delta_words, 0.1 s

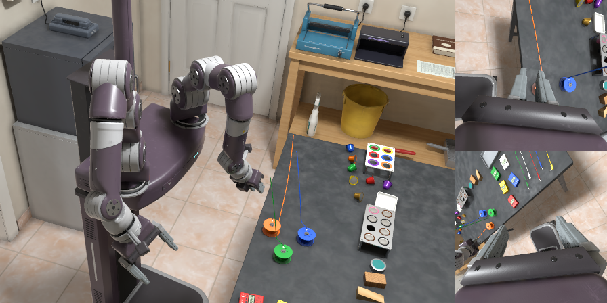R -94 976 829, 51 86 6, -59 40 -70, 94. L 189 1145 1317, 47 79 39, 82 -23 -52, 21. Base. Camera 2082, 5 60 80, 100 -8 0

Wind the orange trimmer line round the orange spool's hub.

R right 0 tipaway 0 L right 23 down 13 away 50 tipnear 1 ccw 4 B500500500
